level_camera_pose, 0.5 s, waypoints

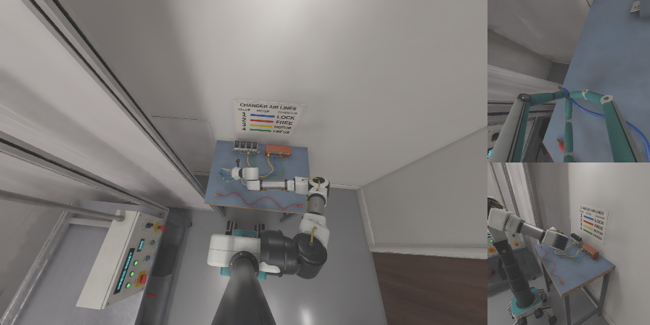R -160 1081 450, -71 66 27, 61 76 -23, 9, tips 0 -14 199, 8 4 200, -8 4 199. Base. Camera 1150, 0 90 45, 100 0 0
R460770363429566527561576477009t500500500i500500500m500500500 B500500500

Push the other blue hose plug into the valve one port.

R463766367433552553541585468000i492498497m509499497
